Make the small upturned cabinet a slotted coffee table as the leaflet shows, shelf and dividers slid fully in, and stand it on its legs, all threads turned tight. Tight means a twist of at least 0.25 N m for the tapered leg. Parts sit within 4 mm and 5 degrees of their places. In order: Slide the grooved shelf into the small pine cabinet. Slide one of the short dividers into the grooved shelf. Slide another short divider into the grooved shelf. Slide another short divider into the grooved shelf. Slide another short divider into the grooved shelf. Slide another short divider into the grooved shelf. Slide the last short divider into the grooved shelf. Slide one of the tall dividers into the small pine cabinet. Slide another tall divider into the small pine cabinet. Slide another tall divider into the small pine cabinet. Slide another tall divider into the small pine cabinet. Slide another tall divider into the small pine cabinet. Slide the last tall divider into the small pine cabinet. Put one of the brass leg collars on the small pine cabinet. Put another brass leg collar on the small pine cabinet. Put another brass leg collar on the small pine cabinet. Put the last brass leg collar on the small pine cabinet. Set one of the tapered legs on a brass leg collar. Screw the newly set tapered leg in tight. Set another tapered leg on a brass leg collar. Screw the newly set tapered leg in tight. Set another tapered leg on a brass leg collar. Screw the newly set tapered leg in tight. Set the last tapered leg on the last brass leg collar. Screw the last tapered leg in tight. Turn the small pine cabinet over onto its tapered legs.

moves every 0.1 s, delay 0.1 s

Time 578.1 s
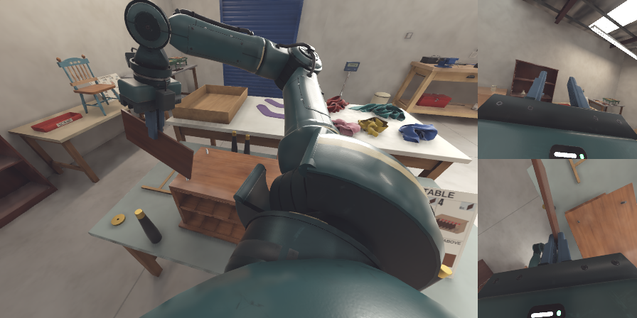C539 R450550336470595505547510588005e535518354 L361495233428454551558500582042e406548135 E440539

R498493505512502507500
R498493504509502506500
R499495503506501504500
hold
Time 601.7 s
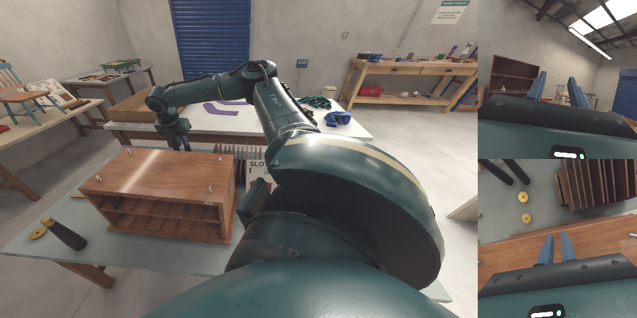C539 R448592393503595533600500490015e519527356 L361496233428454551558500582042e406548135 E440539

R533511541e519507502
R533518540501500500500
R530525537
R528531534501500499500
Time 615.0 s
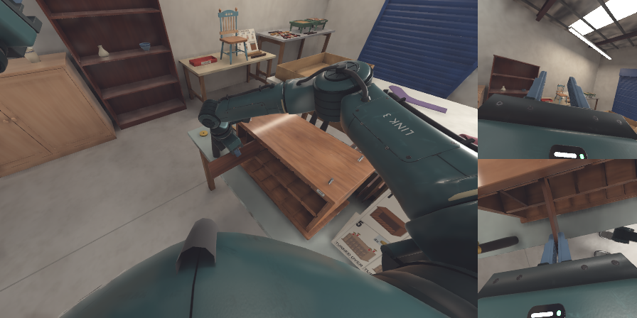C547 R500611359531593521555500417005e548533322 L414493340492454588600500509042e369545242 E489547

R506498503499500502500
R511497506
R514497509499500502500
R515497509499500502500
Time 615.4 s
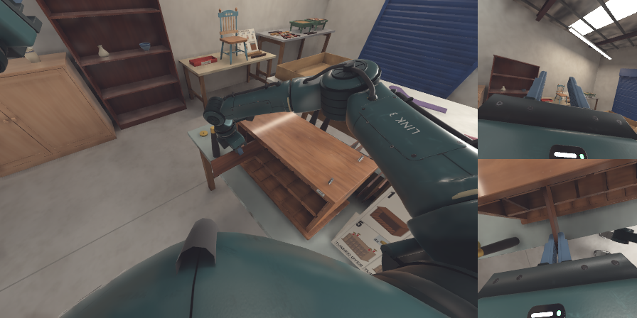C547 R504610362529594520556501417005e552532322 L414493340492454588600500509042e369545242 E489547

R518498511
R521499514500501501500
R521500514500501500500
R517500511
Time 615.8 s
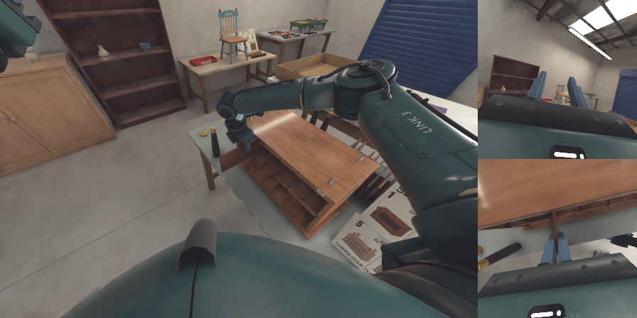C547 R512610367527595519556501417005e559533322 L414493340492454588600500509042e369545242 E489547

R510500505
R504500501500500500515
hold
hold
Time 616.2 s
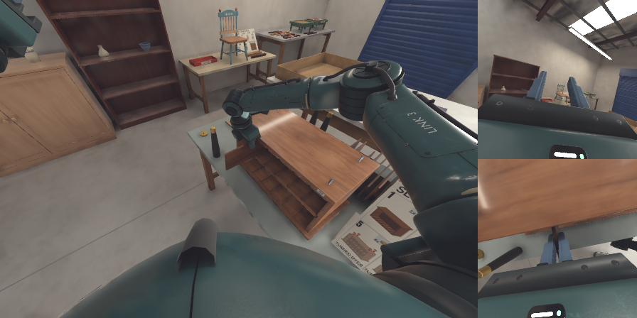C547 R514610369527595519556501417016e560533322 L414493340492454588600500509042e369545242 E489547

hold
R498500499
R490501494
R480502487e486498500
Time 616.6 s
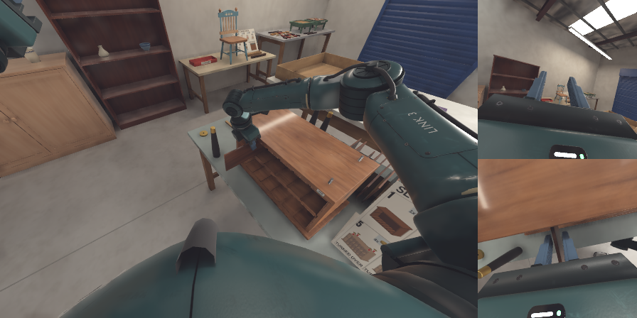C547 R513610368527595519556501417020e559533322 L414493340492454588600500509042e369545242 E489547

R470503480500500501500e480498500
R462503475499500502500
R458505472
R458505471499500501500
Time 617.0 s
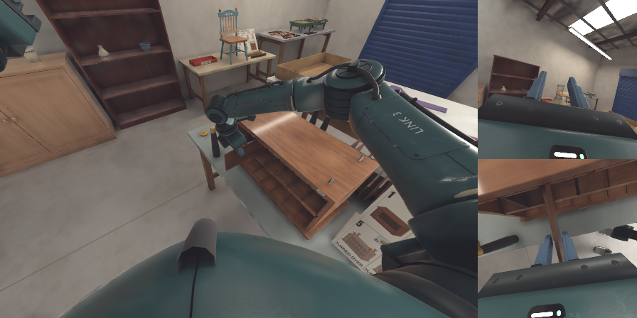C547 R497611357525595518556501417020e549533322 L414492340492454588600500509042e369545242 E489547

R462504474
R470504478500500502500e479501496
R487506483
R505506488499500501500
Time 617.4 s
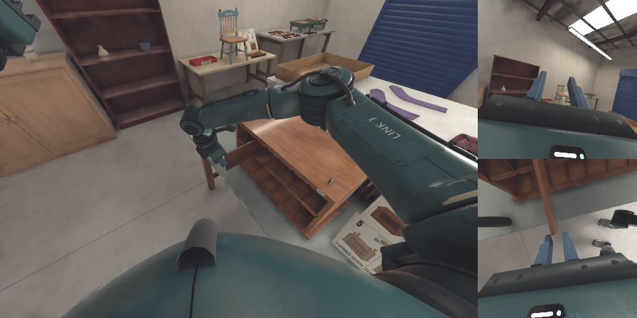C547 R485613348523596518556502417020e541534321 L414492340492454588600500509042e369545242 E489547

R517504499
R523502511
R525501517
R525500517
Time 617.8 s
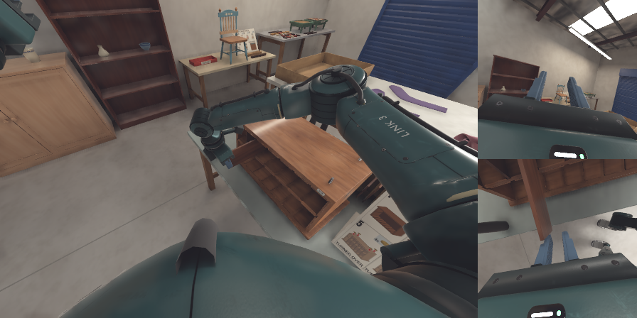C547 R494614350523596517556501417020e548534322 L414492340492454588600500509042e369545242 E489547

R526500517500500500500
R525501517e517497501
R524501516
R524500516
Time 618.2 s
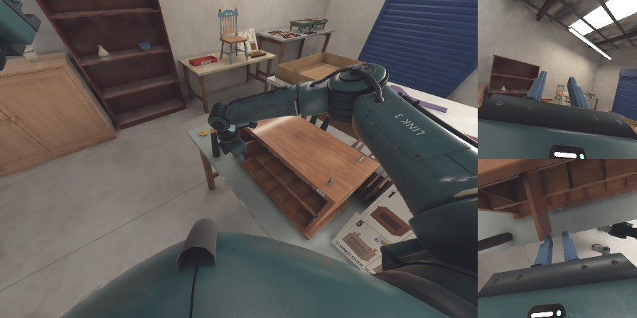C547 R505614357523596517556501417020e557534323 L414492340492454588600500509042e369545242 E489547

R525500517
R524500517
R521500514
R516500511
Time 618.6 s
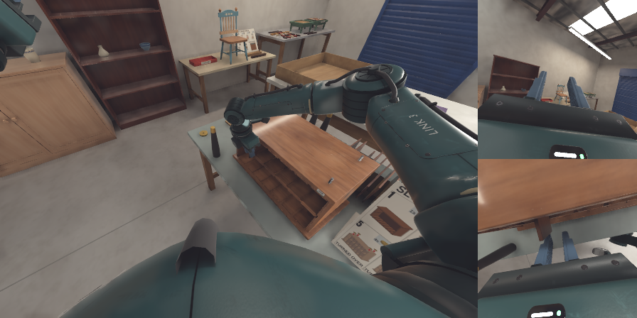C547 R515614364523596517556501417020e564534322 L414492340492454588600500509042e369545242 E489547

R509500506
hold
hold
hold
R501500501
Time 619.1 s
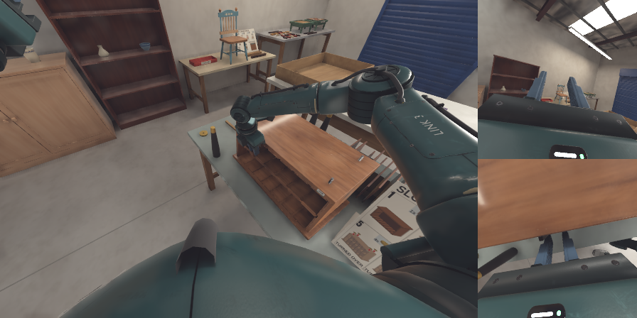C547 R517614366523596517556501417020e565534322 L414492340492454588600500509042e369545242 E489547

R503500502
R505500503
R505500503
R505500503
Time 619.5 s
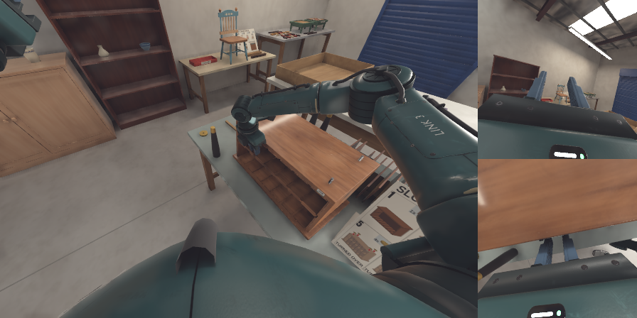C547 R519614367523596517556501417020e566534322 L414492340492454588600500509042e369545242 E489547

R505500503
R505500504
R506500505e500497500
R500500500500500500500
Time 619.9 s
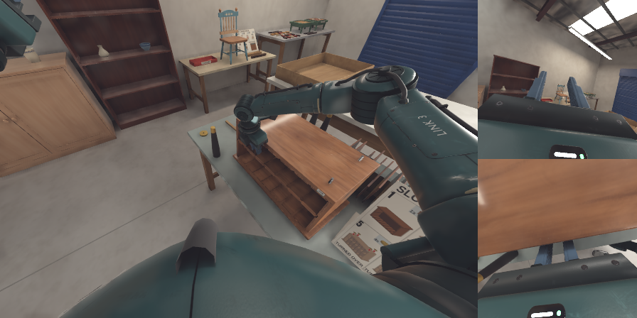C547 R520614368522596517556501417020e567534322 L414492340492454588600500509042e369545242 E489547

hold
hold
hold
hold
hold
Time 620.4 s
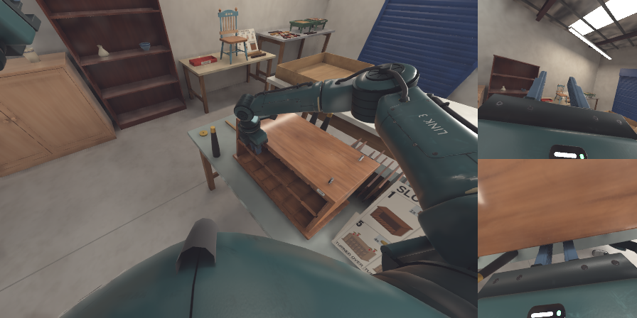C547 R519614367522596517556501417020e567534322 L414492340492454588600500509042e369545242 E489547

R492498494
R483493488501501499495
R481477488
R487461492500500500500
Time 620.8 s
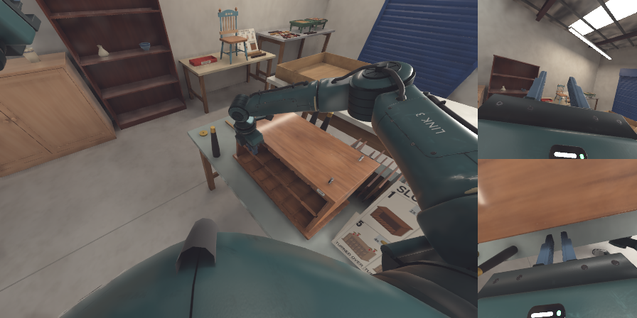C547 R514610364523596517556502417015e564531322 L414492340492454588600500509042e369545242 E489547

R499452496
R513453499
R530466502500500499500
R544482503
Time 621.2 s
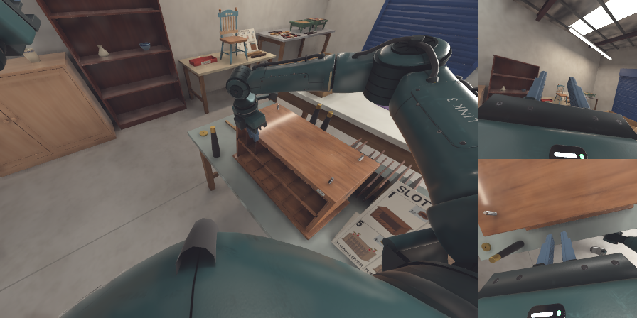C547 R519591363523596518556502417015e572522320 L414492340492454588600500509042e369545242 E489547

R552493504e541495488
R555498504500500499500e541495485
R554500504
R554500504
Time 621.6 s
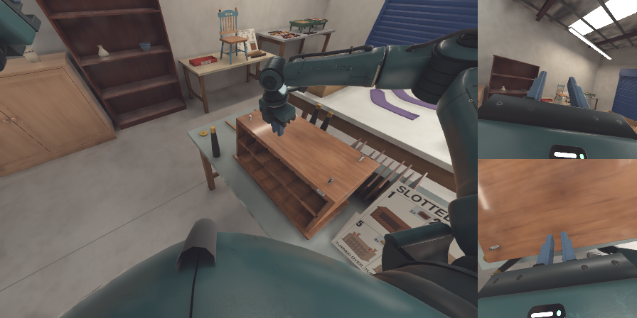C547 R542589365524595518556502417015e590521314 L414492340492454588600500509042e369545242 E489547

R553500504500500499500
R554500504e532502480
R554499505501500499500e530502479
R553499505e528503478
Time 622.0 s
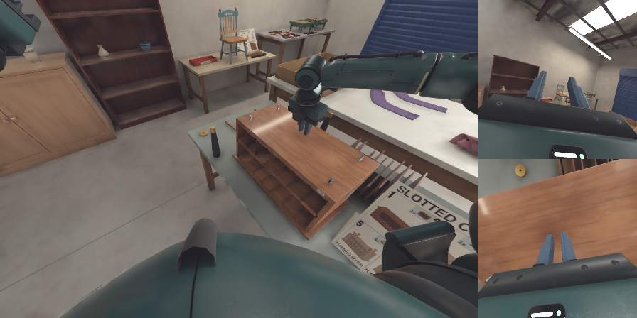C547 R566589367525595519557502418015e604523305 L414492340492454588600500509042e369545242 E489547

R554500504500500499500
R554500504
R554499504501500499500
R553500504
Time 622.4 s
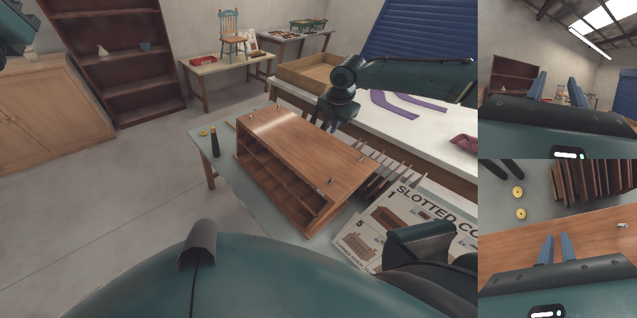C547 R589589369525595520557502418015e615526295 L414492340492454588600500509042e369545242 E489547

R553502505e514505484
R552507505500500499500e511504486
R551513504e509507489
R549520503501500499500e507508492
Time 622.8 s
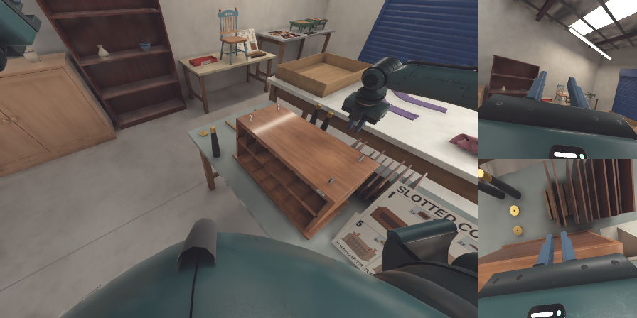C547 R612592371526594520557502418015e620529289 L414492340492454588600500509042e369545242 E489547

R546527504e504509496
R542532504
R537537503
R534540503501500499500
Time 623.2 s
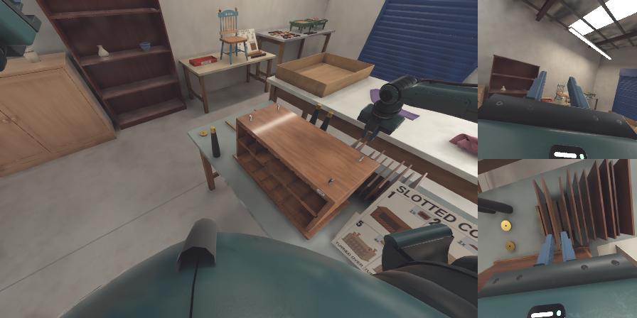C547 R631605372527594521557502418015e621533289 L414492340492454588600500509042e369545242 E489547

R531541503
R528538503
R521529503
R513519502
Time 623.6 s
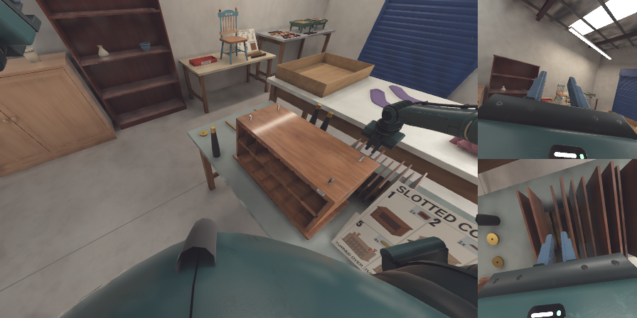C547 R644621373528594521557502418015e617540293 L414492340492454588600500509042e369545242 E489547

R506510501
R502504501
hold
hold
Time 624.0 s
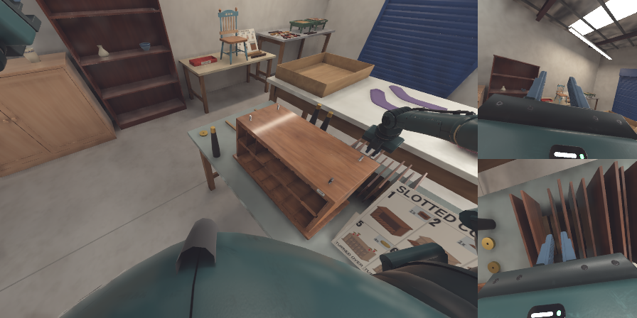C547 R645624373528594521557502418015e617542294 L414492340492454588600500509042e369545242 E489547

hold
R499506501500499500500
R499513502499498500500
R499519501
R499523500
